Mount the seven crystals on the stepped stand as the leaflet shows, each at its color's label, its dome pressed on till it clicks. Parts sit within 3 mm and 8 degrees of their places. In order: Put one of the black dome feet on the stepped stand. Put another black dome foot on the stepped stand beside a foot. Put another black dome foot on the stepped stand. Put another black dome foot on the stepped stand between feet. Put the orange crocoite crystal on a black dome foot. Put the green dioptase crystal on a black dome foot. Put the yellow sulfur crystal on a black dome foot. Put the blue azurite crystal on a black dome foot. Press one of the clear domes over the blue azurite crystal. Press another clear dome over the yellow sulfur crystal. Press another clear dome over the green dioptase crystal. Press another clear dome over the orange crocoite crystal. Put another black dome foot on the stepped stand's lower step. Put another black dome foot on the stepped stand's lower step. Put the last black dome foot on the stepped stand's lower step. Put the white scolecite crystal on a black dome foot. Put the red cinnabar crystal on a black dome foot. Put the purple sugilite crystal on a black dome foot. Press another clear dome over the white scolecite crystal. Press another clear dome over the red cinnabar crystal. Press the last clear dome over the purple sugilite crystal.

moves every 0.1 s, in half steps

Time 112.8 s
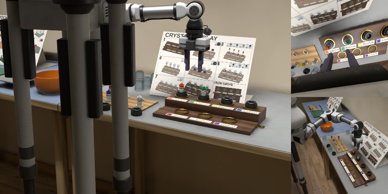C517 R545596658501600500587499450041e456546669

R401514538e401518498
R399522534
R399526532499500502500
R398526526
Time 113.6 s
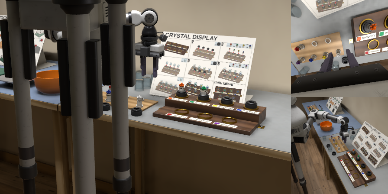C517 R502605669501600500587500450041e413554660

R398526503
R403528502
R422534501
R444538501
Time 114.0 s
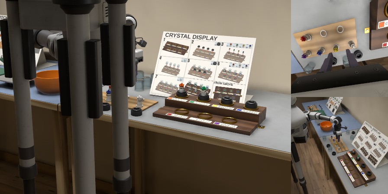C517 R483612669501600500587499450041e395558649

R472534501
R489526502
R499518502
R502510501
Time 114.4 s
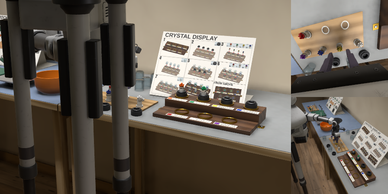C517 R479617669500600500587500450041e392561646

hold
R500502500
hold
hold
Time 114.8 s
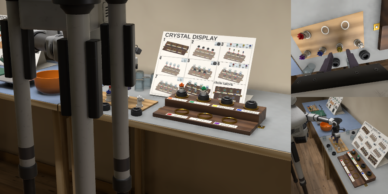C517 R479618669500600500587500450041e392562646

R501520498
R500540497
R500546497
R500540500
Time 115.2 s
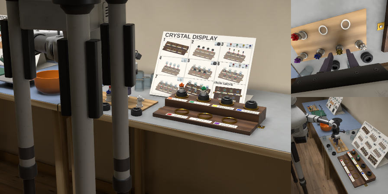C517 R479625669500600500587500450041e392565646

R500528500
R500518500
hold
R500502500
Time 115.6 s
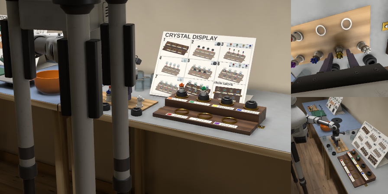C517 R479629669500600500587500450041e392567646

R500500500
hold
R500500500500500500476
hold
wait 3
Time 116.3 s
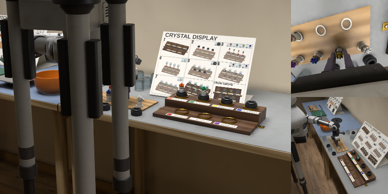C517 R479629669500600500587500450021e392567646

hold
R500498500
R500482500500500500496
R503460500e505486504
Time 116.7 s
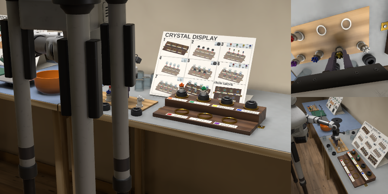C517 R479626669500600500587500450021e392566646

R515438494e512476511
R532426484
R558430473
R582442464
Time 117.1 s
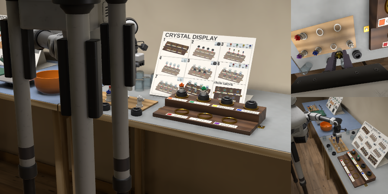C517 R488612665500600500587500450021e397559650

R598462456
R604476455
R606484455
R607488458
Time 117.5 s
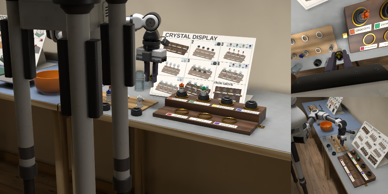C517 R510607656500600500587500450021e417554662

R608490459
R610490463e619494532
R612490467
R612490471
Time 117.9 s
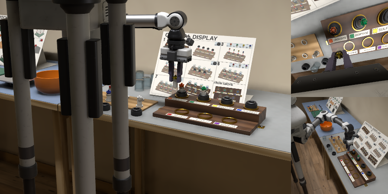C517 R530605649499600500587500450021e443551669

R612490474
R612490477
R614490481
R614488485
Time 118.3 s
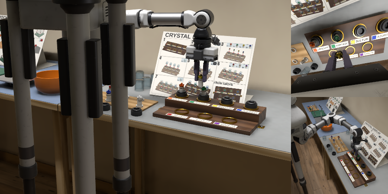C517 R554603644499600500587501450021e468549668

R610490487
R601496488500500497500
R583508490
R562518494
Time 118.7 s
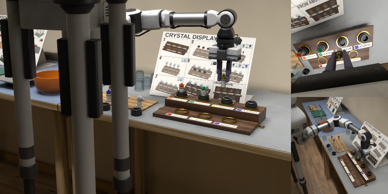C517 R576603641500600500587500450021e487549663

R534524498
R512524501
R499518502
R497510500
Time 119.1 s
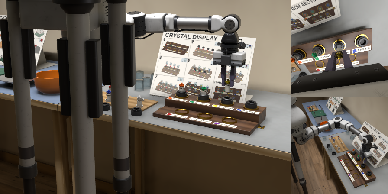C517 R579608641500600500587500450021e491551662

R500504500
R500502500
hold
hold
R499516502
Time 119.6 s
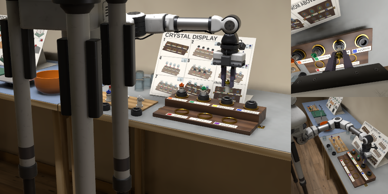C517 R579608641500600500587500450021e491552662

R499532502
R500536500
R500530500
R500526500
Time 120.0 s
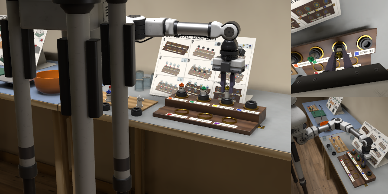C517 R579614641500600500587500450021e491555662

R500522500
R500514500
hold
hold
